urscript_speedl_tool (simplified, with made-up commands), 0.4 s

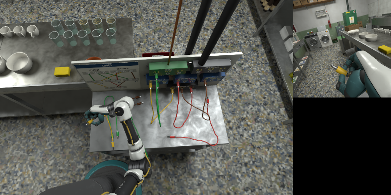R -300 923 210, -52 59 -62, -83 -19 52, 0, tips 18 37 103, 18 60 108, 7 45 63, -10 43 56, -22 42 51. Base. Camera 2003, -1 93 36, 100 1 0

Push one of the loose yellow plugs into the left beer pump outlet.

speedl(in_tool([0.212, 0.007, -0.193, -0.16, 0.65, 0.22]), a=5)
rq_move(255)
set_thumb([0.000, 0.000, 0.000])
set_index([0.000, 0.000, 0.000])
set_middle([0.000, 0.000, 0.000])
set_ring([0.000, 0.000, 0.000])
set_little([0.000, 0.000, 0.000])
set_base([0.000, 0.000, 0.000])
